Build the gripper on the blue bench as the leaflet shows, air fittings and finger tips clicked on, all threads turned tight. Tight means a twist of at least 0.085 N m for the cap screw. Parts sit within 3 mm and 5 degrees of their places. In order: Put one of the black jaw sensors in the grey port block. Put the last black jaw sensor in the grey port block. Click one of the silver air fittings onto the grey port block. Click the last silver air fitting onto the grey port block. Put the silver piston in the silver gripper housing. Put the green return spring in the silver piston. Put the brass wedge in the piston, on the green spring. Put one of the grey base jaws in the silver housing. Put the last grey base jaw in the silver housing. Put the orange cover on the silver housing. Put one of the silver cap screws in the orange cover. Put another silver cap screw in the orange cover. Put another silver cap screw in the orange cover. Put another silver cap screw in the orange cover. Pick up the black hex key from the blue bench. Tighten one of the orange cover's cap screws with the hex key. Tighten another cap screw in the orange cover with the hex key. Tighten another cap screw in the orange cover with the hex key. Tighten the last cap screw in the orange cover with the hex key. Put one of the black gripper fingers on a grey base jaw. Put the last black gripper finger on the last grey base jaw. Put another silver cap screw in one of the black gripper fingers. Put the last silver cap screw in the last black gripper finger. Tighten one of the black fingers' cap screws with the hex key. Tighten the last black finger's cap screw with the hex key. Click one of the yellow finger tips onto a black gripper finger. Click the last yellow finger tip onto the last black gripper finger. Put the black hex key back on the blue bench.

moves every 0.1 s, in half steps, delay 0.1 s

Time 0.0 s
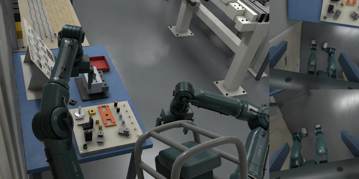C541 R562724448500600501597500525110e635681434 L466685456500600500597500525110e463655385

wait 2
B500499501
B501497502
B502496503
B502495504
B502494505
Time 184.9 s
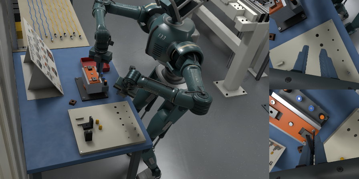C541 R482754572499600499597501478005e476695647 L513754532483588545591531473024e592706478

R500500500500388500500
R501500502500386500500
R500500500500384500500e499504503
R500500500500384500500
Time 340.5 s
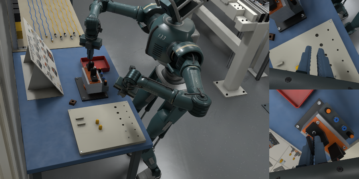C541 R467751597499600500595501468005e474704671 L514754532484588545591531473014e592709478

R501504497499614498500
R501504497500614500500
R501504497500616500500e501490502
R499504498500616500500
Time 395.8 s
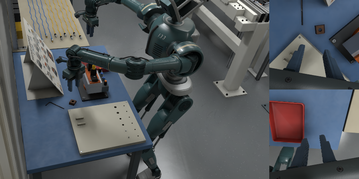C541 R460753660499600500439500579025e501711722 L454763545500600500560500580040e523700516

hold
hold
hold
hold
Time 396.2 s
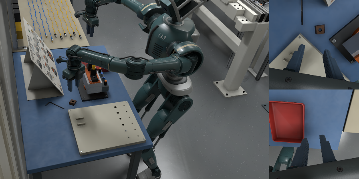C541 R460753660499600500439500579025e501711722 L454763545500600500560500580040e523700516

done
